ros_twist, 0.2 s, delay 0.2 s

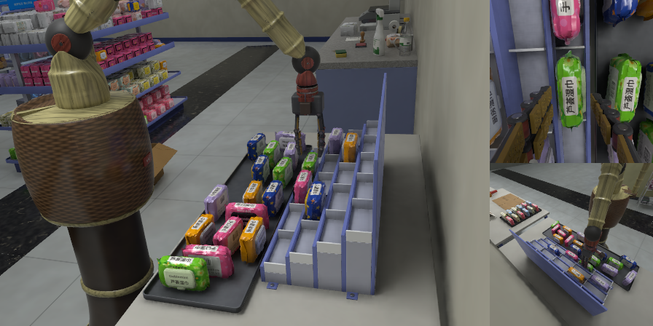R 704 113 139, 0 0 -100, -99 13 0, 52. Base. Camera 780 -1194 678, -20 89 -40, 98 17 -10

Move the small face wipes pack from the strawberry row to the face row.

twist: {linear: {x: 0.107, y: 0.170, z: 0.065}, angular: {x: 0.00, y: 0.00, z: 0.00}}
gripper: {position: 0.052}
cmd_vel: {linear: {x: 0.000, y: 0.000}, angular: {z: 0.00}}
